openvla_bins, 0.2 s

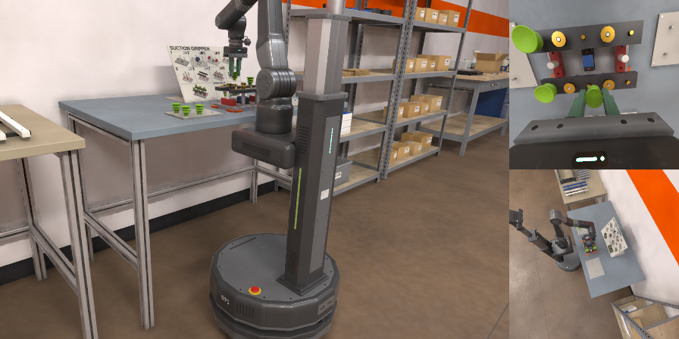R -93 -453 1742, -5 94 32, -72 19 -67, 29. Base. Camera 1153, 5 -94 -33

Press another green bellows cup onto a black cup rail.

134 128 132 128 128 128 62 128 128 128
